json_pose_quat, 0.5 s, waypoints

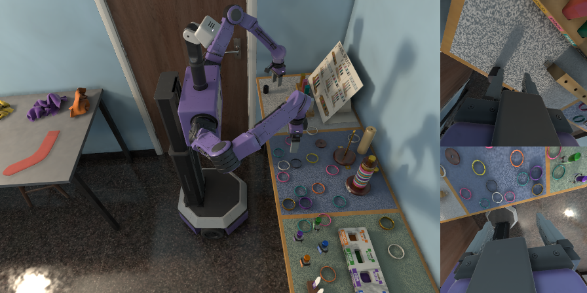R 450 -270 313, 0 0 -100, 0 -100 0, 94. L 447 387 100, 0 0 -100, 50 -86 0, 42. Base. Camera 268 -1084 1263, -10 64 -77, 100 5 -9
{"right": {"position": [0.450, -0.270, 0.313], "rotation": [0.001, -1.000, 0.000, 0.001], "gripper": 0.094}, "left": {"position": [0.447, 0.387, 0.100], "rotation": [0.000, 0.966, 0.260, 0.002], "gripper": 0.042}, "base": [0.000, 0.000, 0.000]}

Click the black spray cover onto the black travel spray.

{"right": {"position": [0.450, -0.269, 0.314], "rotation": [0.000, -1.000, -0.001, -0.001]}, "left": {"position": [0.385, 0.410, 0.078], "rotation": [0.002, 0.941, 0.338, 0.001]}}
